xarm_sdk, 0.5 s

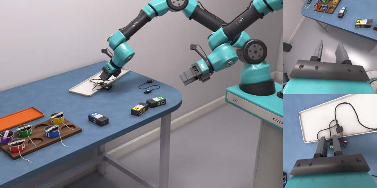R 663 -619 71, 36 -52 -78, -89 -45 -11, 19. L 598 -46 242, 77 -40 -49, -63 -53 -57, 39. Camera 1596 1137 875, -50 -76 -41, -83 55 0
right.set_servo_cartesian([662.8, -619.2, 70.9, -172.0, -38.2, -68.1])
right.set_gripper_position(169)
left.set_servo_cartesian([597.7, -46.0, 242.3, -130.7, -41.7, -87.8])
left.set_gripper_position(352)

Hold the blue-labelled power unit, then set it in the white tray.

right.set_servo_cartesian([665.1, -616.6, 62.4, -173.3, -35.4, -73.3])
left.set_servo_cartesian([597.7, -45.9, 242.4, -130.7, -41.7, -87.8])
